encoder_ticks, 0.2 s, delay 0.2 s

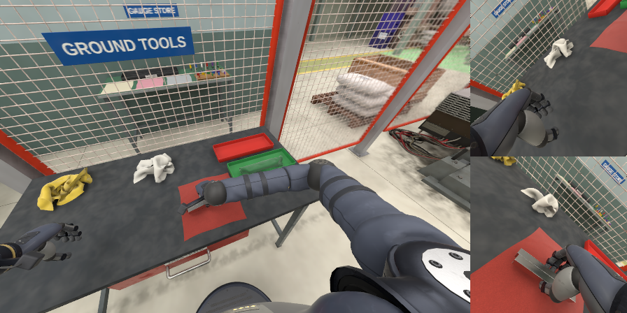R joints 61 23 -92 107 24 -74 76, 480 13 885, 0 0 -100, 96 29 0, 22, tips 16 28 124, 21 65 125, 4 65 125, -13 65 122, -27 63 109. L joints 26 103 -59 126 47 -27 50, 393 417 957, 0 0 -100, -100 9 0, 30, tips 15 -24 124, 21 -69 125, 4 -70 126, -13 -70 122, -27 -72 109. Torso joints 765. Base. Head -15 45. Camera 130 -21 1479, 68 -18 -71, -26 -97 0
2741,2315,1003,3270,2326,1210,2909,22,16,28,124,21,65,125,4,65,125,-13,65,122,-27,63,109,2348,3223,1376,3479,2583,1746,2620,30,15,-24,124,21,-69,125,4,-70,126,-13,-70,122,-27,-72,109,765,0,0,2048,1878,2560

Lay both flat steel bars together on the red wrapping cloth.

2728,2315,1006,3261,2305,1158,2983,7,16,60,111,20,49,119,5,53,120,-12,61,121,-28,62,109,2349,3226,1375,3481,2583,1748,2621,30,15,-24,124,21,-69,125,4,-70,126,-13,-70,122,-27,-72,109,765,0,0,2048,1879,2561
